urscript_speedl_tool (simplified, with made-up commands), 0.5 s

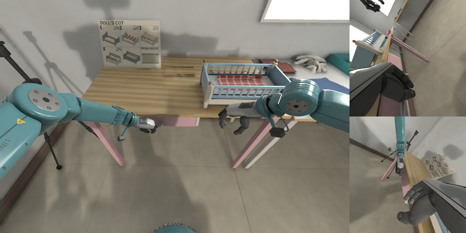R 204 411 305, 0 100 0, -76 0 64, 34, tips 15 22 124, 21 71 125, 4 72 125. L -133 610 432, 0 97 25, -98 5 -17, 4, tips 15 -37 125, 21 -56 125, 4 -56 125. Base. Head 0 49. Camera 1313, 0 75 66, 100 0 0

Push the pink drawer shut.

right: speedl(in_tool([0.000, 0.000, 0.000, 0.00, 0.00, 0.00]), a=5)
right: rq_move(162)
right: set_thumb([0.000, 0.000, 0.000])
right: set_index([0.000, 0.000, 0.000])
right: set_middle([0.000, 0.000, 0.000])
left: speedl(in_tool([-0.011, -0.002, 0.003, 0.00, 0.00, 0.00]), a=5)
left: rq_move(241)
left: set_thumb([0.000, 0.000, 0.000])
left: set_index([0.000, 0.000, 0.000])
left: set_middle([0.000, 0.000, 0.000])
set_base([0.000, 0.000, 0.000])
set_head([0.00, 0.00])
